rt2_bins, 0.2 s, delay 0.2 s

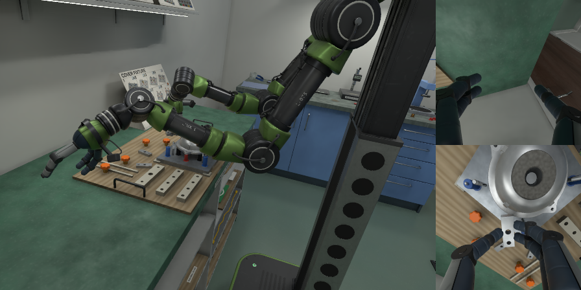R 592 24 122, 1 -1 -100, -75 67 -1, 16, tips 0 -17 145, 12 16 146, -12 15 147. L 636 523 180, 52 27 -81, 4 94 34, 89, tips 0 53 145, 12 -53 146, -12 -53 146. Base. Camera 142 983 560, 23 -88 -41, -94 -31 12

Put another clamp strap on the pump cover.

0 127 130 127 127 127 127 253 128 128 128 128 128 128 128 128 128 128 128 128 128 128 128 76 128 128 128 128 128 128 128 128 128 128 128 128
